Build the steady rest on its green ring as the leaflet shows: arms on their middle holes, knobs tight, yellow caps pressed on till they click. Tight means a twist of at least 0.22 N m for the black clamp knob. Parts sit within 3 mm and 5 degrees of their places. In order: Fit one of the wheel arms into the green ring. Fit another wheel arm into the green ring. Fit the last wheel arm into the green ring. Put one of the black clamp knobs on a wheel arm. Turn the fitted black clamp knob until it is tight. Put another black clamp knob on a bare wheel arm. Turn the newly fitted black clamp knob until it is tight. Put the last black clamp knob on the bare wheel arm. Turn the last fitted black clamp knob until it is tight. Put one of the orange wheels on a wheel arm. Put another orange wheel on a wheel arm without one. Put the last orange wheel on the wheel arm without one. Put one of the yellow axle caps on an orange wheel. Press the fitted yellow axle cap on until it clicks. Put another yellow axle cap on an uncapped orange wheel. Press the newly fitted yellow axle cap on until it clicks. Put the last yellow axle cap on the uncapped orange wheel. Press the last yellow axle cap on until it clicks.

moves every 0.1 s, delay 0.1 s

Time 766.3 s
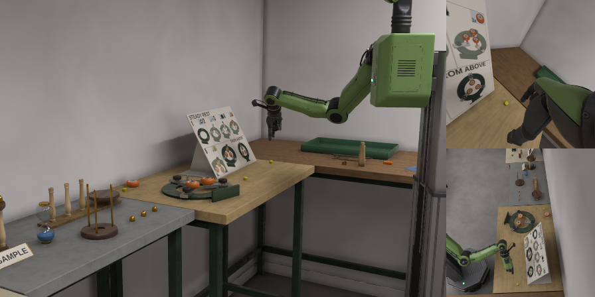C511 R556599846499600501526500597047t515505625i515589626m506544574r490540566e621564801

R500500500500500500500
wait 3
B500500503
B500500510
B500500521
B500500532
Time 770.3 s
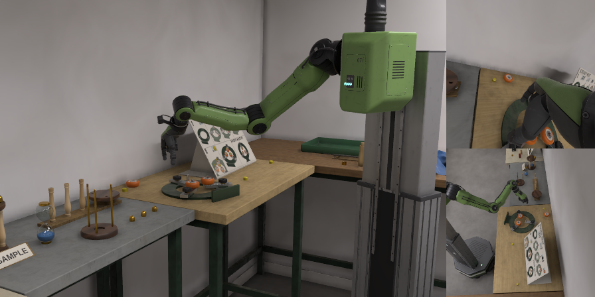C511 R449599715499600500459499591047t515505625i515589626m506544574r490540566e528564720

B564497459
B561498463
B556498466
B548498469
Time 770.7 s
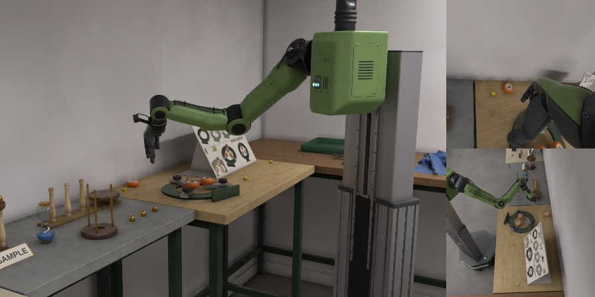C511 R432599722499600500470499596047t515505625i515589626m506544574r490540566e511564718

B540499474
B531499482
R502499500 B522499486
R502499499 B512500492
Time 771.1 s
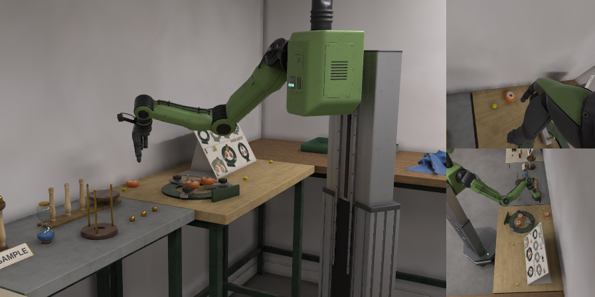C511 R421599728499600500478499598047t515505625i515589626m506544574r490540566e500564717

hold
hold
hold
hold
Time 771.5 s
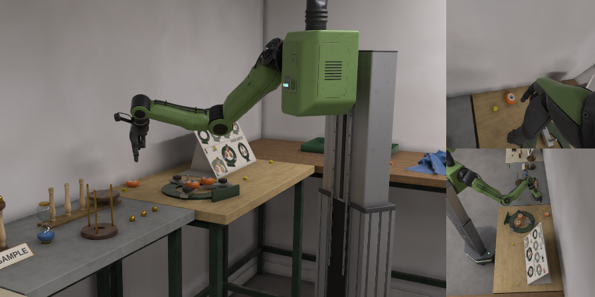C511 R420599728499600500479499598047t515505625i515589626m506544574r490540566e498564717

hold
hold
hold
hold
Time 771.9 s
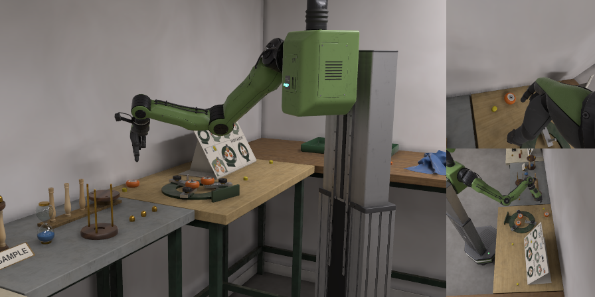C511 R420599728499600500480499598047t515505625i515589626m506544574r490540566e498564717

R494507509499505503500
R487515519498510507500
R483523528497515511500
R483528535496518513500
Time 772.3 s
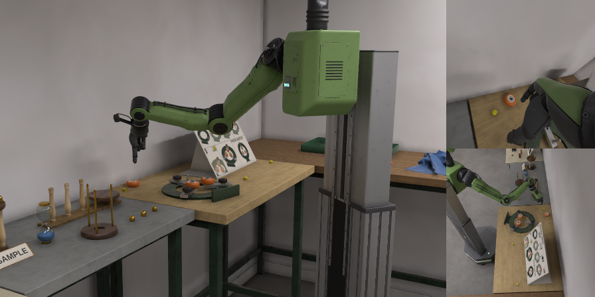C511 R417602732494600499487500599047t515505625i515589626m506544574r490540566e497563717

R487531539496520514500
R492531539496521514500
R498526533497518513500
R501519524498514510500
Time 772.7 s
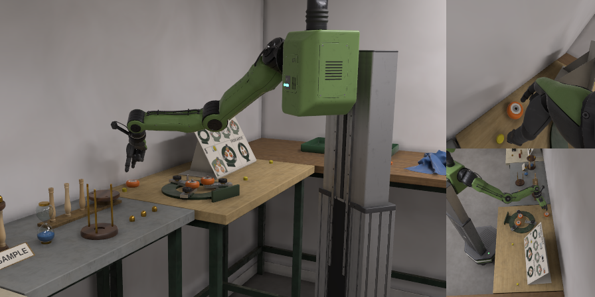C511 R410615748475597498515507599047t515505625i515589626m506544574r490540566e493559715

R502510513
R501503504500502502500
R501500500
hold
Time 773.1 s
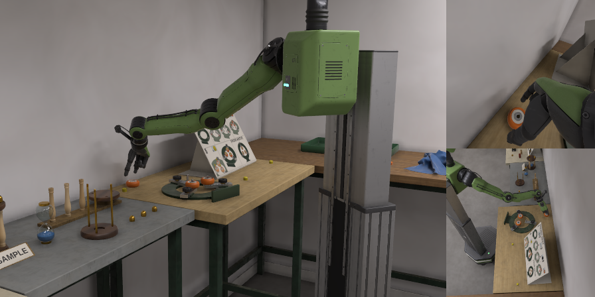C511 R410620755466594499527511596047t515505625i515589626m506544574r490540566e491558715

hold
hold
R500499499
R499499499
hold
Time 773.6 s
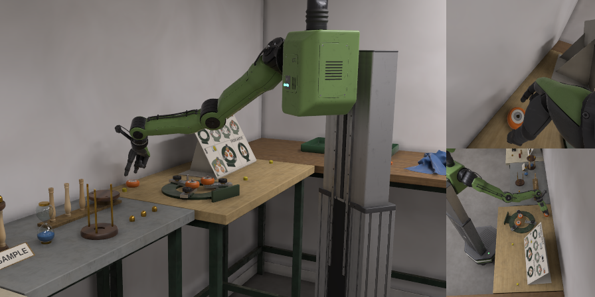C511 R410620755466594500527510596047t515505625i515589626m506544574r490540566e492558715

hold
R500500499
hold
R502503498500500499500
R505508497499500498500
R506509497
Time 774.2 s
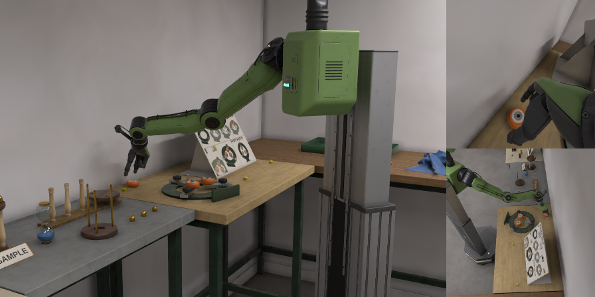C511 R410621755466594499527511596047t515505625i515589626m506544574r490540566e492558715

R503505498
R501501499500500500500
hold
hold
R500502503500499500500
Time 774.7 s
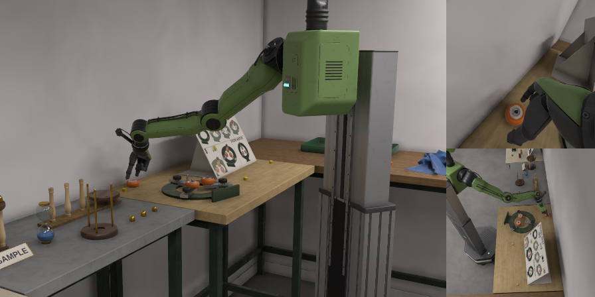C511 R412623754467594499527511596047t515505625i515589626m506544574r490540566e492559715

R499505507500498500500
R498508508500496500500
R499511507500494500500
R500513505500493500500
